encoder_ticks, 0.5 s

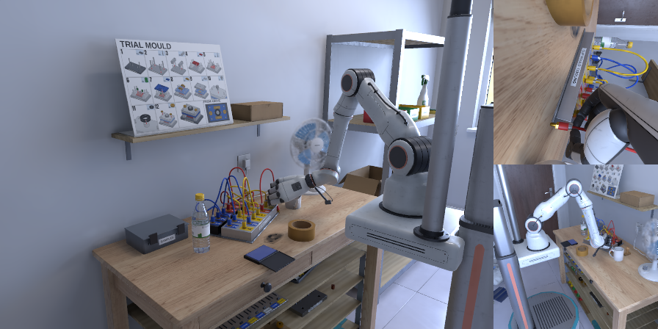R joints 25 46 118 -47 -67 -35, 672 -83 51, 83 -14 -55, 17 99 0, 0, tips 25 54 154, 26 80 157, 9 61 105, -14 57 94, -30 56 85. Torso joints 554. Base. Camera -306 1176 641, 65 -72 -25, -74 -67 0
2331,2577,3395,1518,1291,1647,0,25,54,154,26,80,157,9,61,105,-14,57,94,-30,56,85,554,0,0,2048

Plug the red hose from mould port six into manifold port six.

2331,2577,3394,1517,1292,1648,0,26,67,148,29,64,149,9,61,102,-14,57,91,-29,56,82,554,0,0,2048
